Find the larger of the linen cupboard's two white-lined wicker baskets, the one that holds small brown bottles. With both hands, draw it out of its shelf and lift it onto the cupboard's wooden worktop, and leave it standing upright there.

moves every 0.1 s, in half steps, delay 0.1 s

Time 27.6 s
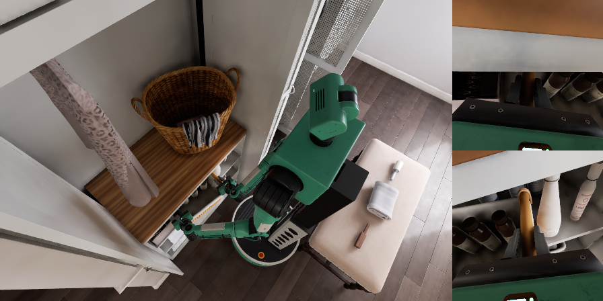C562 R504869396444550566576500565023e598800414 L440869345445550567577500564023e557805308

R502484502505500505500 L502484502505502505500
R502476502507500507500 L502476502507502507500
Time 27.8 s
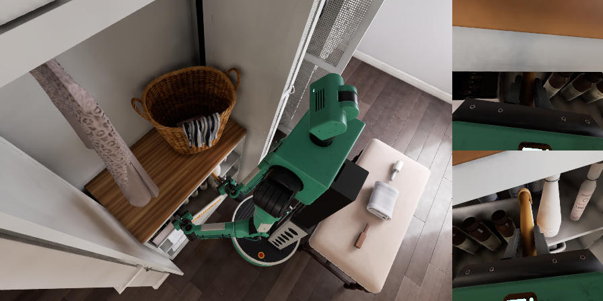C562 R504869396444550566576500565023e598800414 L440869345445550567577500564023e557805308

R504476499507500507500 L504474499507500505500
R504482499 L504480499
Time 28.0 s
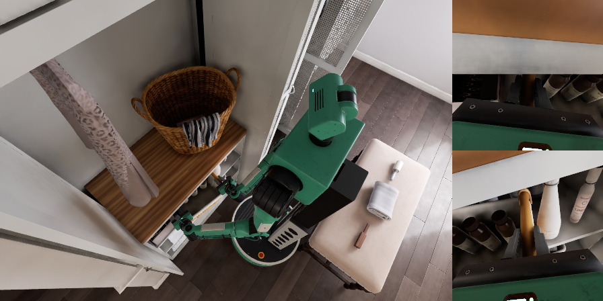C562 R503867396443548567576500565023e598800414 L440867345444547568577500564023e557805308

R504488499 L504488499503502504500
L502492500
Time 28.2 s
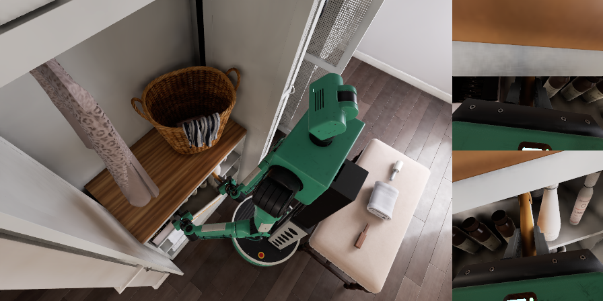C562 R504865396443546568576500565023e599800414 L440866345443546568577500564023e558805308

hold
R504496499 L504492499500502502500
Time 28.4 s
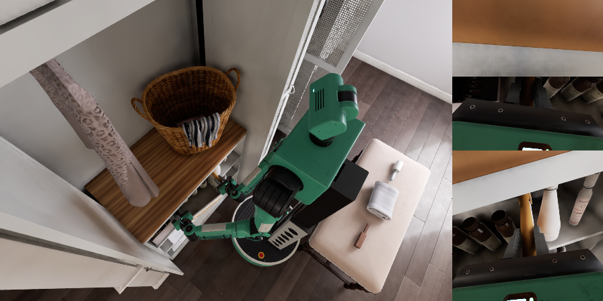C562 R504865396443546568576500564023e599800414 L440865345443546568577500564023e558805308

R511494494500498500500 L511492494498500500500
R520494486498496498500 L521492484498500498500
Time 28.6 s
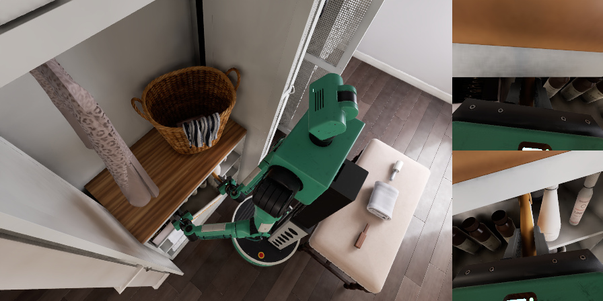C562 R504865396443546568577500564023e599800414 L440865345443546568577500564023e558805308

R530494474498494498500 L535492469498498498500
R536492465500490500500 L548492452500496500500
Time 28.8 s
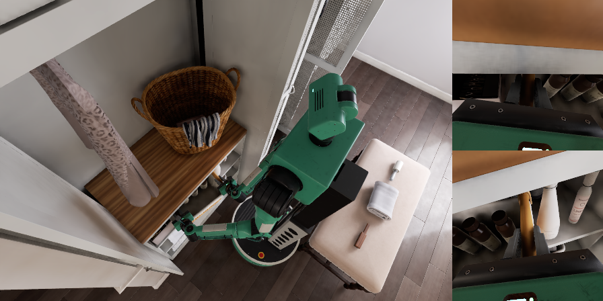C562 R505865394443548567576500565023e600800414 L442865343444548567577500564023e560805307

R542494455502484502500e524506510 L559492438502492502500
R544496451502480502500 L566492428502490502500
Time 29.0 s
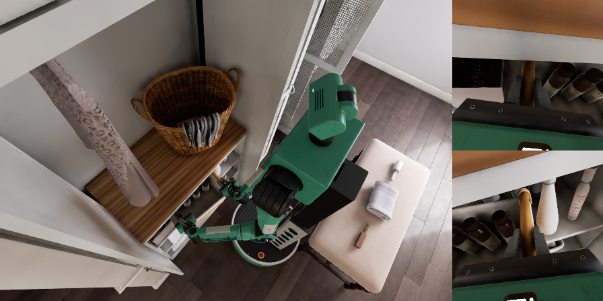C562 R509865391442549565575500567023e603801414 L447865338443549565575500566023e566804305

R541498447500478502500 L569496422500488502500
R537500448500476502500 L567498422502486502500
